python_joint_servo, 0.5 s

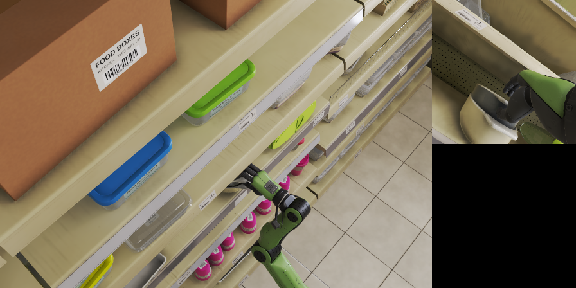R joints 120 37 80 -102 -19, 402 -533 94, 68 -47 -57, 48 -30 82, 40, tips 17 35 123, 21 91 125, 5 91 125, -12 91 121. Torso joints 48. Camera 411 221 1579, 6 -51 -86, -99 -10 -1
arm.servo_j([2.087, 0.645, 1.390, -1.773, -0.323])
arm.gripper.move(0.040)
arm.move_thumb(0.017, 0.035, 0.123)
arm.move_index(0.021, 0.091, 0.125)
arm.move_middle(0.005, 0.091, 0.125)
arm.move_ring(-0.012, 0.091, 0.121)
torso.move(0.048)

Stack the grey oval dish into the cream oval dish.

arm.servo_j([2.226, 0.625, 1.462, -1.906, -0.384])
arm.move_thumb(0.017, 0.036, 0.123)
arm.move_middle(0.004, 0.091, 0.125)
arm.move_ring(-0.012, 0.092, 0.121)
